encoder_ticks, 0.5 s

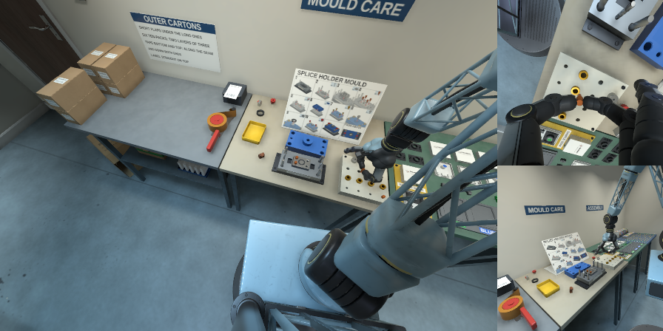R joints 34 18 8 134 -3 27 -37, 469 -204 91, 3 1 -100, 97 23 3, 8, tips 0 -18 157, 30 102 173, 0 14 159, -30 101 173. Torso joints 504. Base. Camera 7 213 788, 51 7 -86, 14 -99 0
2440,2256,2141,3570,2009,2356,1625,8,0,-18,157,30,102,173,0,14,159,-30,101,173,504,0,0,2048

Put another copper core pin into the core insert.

2238,2262,2125,3557,2011,2357,1901,0,0,-13,155,30,96,175,0,6,156,-30,97,176,504,0,0,2048
